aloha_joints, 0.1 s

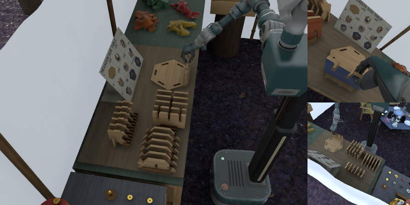R joints 12 87 -52 102 41 -18 55, 432 -426 937, 2 8 -100, 100 -8 1, 9, tips 15 34 125, 24 58 125, 6 58 125, -10 43 56, -22 42 51. Torso joints 862. Base. Camera 484 933 2191, 8 -62 -78, -100 -9 -4
[0.217, 1.516, -0.915, 1.779, 0.710, -0.320, 0.961, 0.09, 0.015, 0.034, 0.125, 0.024, 0.058, 0.125, 0.006, 0.058, 0.125, -0.010, 0.043, 0.056, -0.022, 0.042, 0.051, 0.862, 0.000, 0.000, 0.000]

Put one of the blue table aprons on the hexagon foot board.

[0.231, 1.559, -0.909, 1.818, 0.776, -0.330, 0.918, 0.12, 0.015, 0.034, 0.124, 0.024, 0.060, 0.125, 0.006, 0.060, 0.125, -0.010, 0.043, 0.056, -0.022, 0.042, 0.051, 0.862, 0.000, 0.000, 0.000]
